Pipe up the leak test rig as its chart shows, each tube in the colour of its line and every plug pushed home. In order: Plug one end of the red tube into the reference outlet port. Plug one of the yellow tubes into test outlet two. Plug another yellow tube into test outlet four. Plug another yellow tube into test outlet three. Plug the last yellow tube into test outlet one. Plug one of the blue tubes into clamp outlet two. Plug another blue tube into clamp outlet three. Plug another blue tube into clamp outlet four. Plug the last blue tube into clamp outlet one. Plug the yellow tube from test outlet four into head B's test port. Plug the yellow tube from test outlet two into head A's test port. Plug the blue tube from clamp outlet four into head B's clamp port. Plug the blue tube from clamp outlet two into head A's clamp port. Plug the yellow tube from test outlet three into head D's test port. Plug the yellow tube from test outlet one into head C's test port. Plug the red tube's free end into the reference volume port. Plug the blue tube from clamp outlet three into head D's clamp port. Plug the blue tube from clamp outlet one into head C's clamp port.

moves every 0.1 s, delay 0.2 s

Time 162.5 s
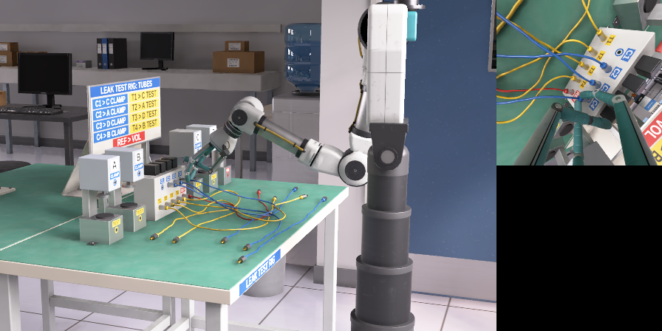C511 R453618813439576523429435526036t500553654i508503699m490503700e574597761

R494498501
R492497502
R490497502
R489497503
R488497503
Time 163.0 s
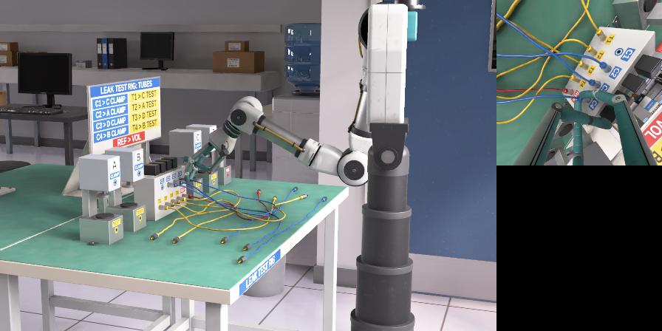C511 R452618813439576522429435526035t500553654i509502699m490502699e573597762

R488497503i489501498
R489497503i482502495
Ri479503494
Ri478503494
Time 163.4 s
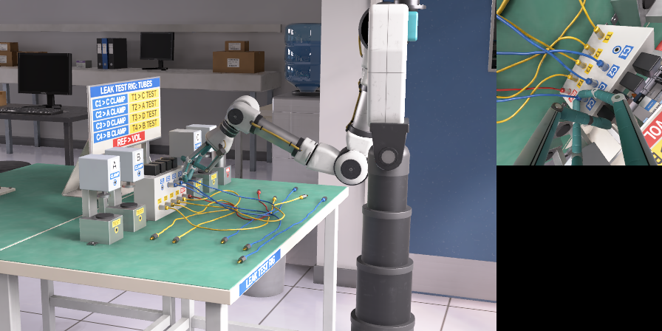C511 R450617814439576523429435526035t500553654i509498698m491498698e571597762

Ri478503493
Ri477503493
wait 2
R498500499
R501501498
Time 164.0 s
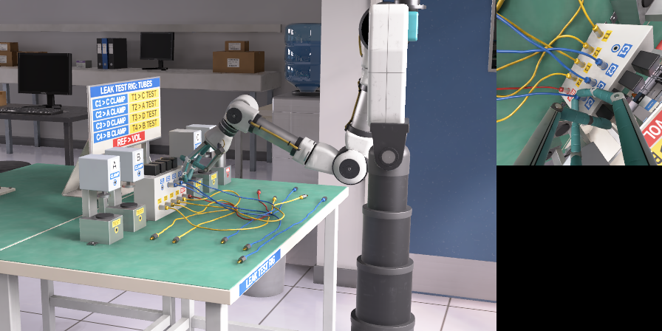C511 R450617814439576523429435527036t500553654i509495697m491495697e570597763

R504502497
R506502496
R505501497
hold
